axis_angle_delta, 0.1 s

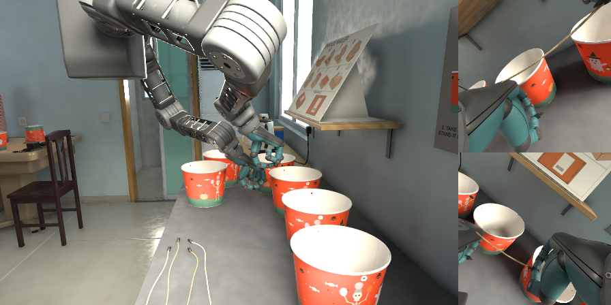R 407 -131 210, 1 1 -100, 100 0 1, 0, tips 18 38 105, 19 54 107, 7 45 63, -10 43 56. L 407 18 99, 0 0 -100, -99 -14 0, 0, tips 18 -38 105, 19 -54 108, 7 -45 63, -10 -43 56. Base. Camera 113 -943 453, 21 95 -21, 97 -22 -2

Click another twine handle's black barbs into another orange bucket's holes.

right position: 0.0 0.0 -0.1; rotation: -0.85 0.41 0.34 0.3; thumb: 0.2 1.9 -1.2; index: 0.4 -1.8 -1.2; middle: 0.0 0.0 0.0; ring: 0.0 0.0 0.0
left position: -0.1 4.7 4.0; rotation: 0.00 0.00 -1.00 3.5; gripper: 0.0; thumb: 0.2 -1.8 -1.1; index: 0.4 1.8 -1.3; middle: 0.0 0.0 0.0; ring: 0.0 0.0 0.0
base: 0.0 0.0 0.0
